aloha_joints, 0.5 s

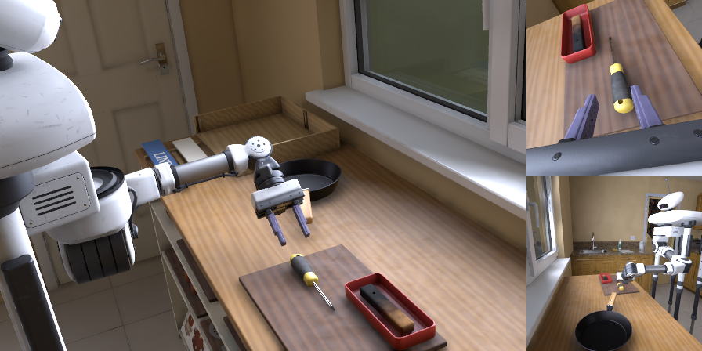R joints -78 77 88 89 50 90 94, 678 129 87, -13 -78 -61, -97 22 -7, 46. Torso joints 672. Base. Camera 74 -891 760, 43 81 -40, 85 -52 -12
[-1.361, 1.349, 1.545, 1.554, 0.881, 1.570, 1.637, 0.42, 0.672, 0.000, 0.000, 0.000]

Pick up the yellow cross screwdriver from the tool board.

[-1.386, 1.332, 1.580, 1.579, 0.827, 1.545, 1.592, 0.42, 0.670, 0.000, 0.000, 0.000]
